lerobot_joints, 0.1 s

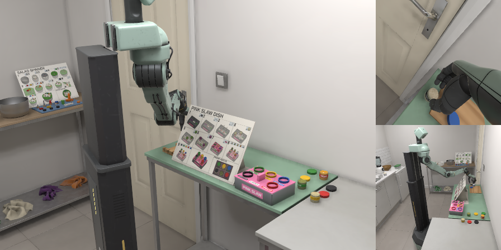R joints -60 44 50 -22 -64 38, 509 636 57, 0 -1 -100, 89 45 0, 42, tips 20 26 148, 31 87 150, 8 87 150, -13 48 80. Torso joints 701. Base. Camera -447 -1449 891, 39 86 -33, 90 -43 -4
{"j1.pos": -59.9, "j2.pos": 43.9, "j3.pos": 50.2, "j4.pos": -21.8, "j5.pos": -63.8, "j6.pos": 37.6, "grip.pos": 36, "thumb_x.pos": 19.6, "thumb_y.pos": 26.1, "thumb_z.pos": 148.4, "index_x.pos": 30.7, "index_y.pos": 87.1, "index_z.pos": 149.9, "middle_x.pos": 7.9, "middle_y.pos": 86.9, "middle_z.pos": 149.7, "ring_x.pos": -13.2, "ring_y.pos": 48.1, "ring_z.pos": 79.7, "t1.pos": 701.5, "forward.pos": 0.0, "left.pos": 0.0, "turn_left.pos": 0.0}

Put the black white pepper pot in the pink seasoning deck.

{"j1.pos": -60.0, "j2.pos": 44.3, "j3.pos": 46.8, "j4.pos": -22.5, "j5.pos": -60.8, "j6.pos": 39.2, "grip.pos": 37, "thumb_x.pos": 19.6, "thumb_y.pos": 25.0, "thumb_z.pos": 148.4, "index_x.pos": 30.7, "index_y.pos": 87.6, "index_z.pos": 149.9, "middle_x.pos": 7.9, "middle_y.pos": 87.1, "middle_z.pos": 149.8, "ring_x.pos": -13.3, "ring_y.pos": 48.7, "ring_z.pos": 79.2, "t1.pos": 701.5, "forward.pos": 0.0, "left.pos": 0.0, "turn_left.pos": 0.0}
